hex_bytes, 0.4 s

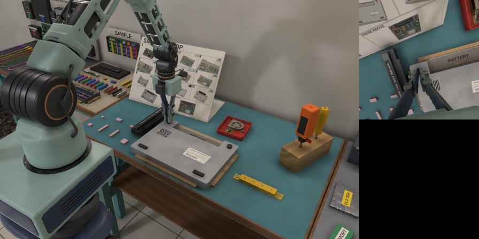R -55 653 973, 0 100 0, 81 0 -59, 6. Base. Camera 709, -1 56 83, 100 2 0

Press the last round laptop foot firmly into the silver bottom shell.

8008007A1817801802C81800800800
